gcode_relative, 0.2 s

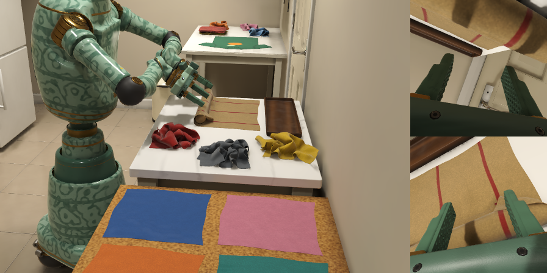R 523 -103 912, 84 -5 -54, -17 -97 -17, 61. L 529 99 911, 85 5 -53, -16 98 -16, 60. Base. Camera 663 -1793 1461, -7 92 -38, 100 8 2

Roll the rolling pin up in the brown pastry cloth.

T1 G91 G1 X3.0 Y3.3 Z-6.5 A-4.7 B-3.7 C3.7 S60.7
T2 G91 G1 X1.2 Y-4.0 Z-6.8 A4.6 B-4.1 C-3.7 S59.1
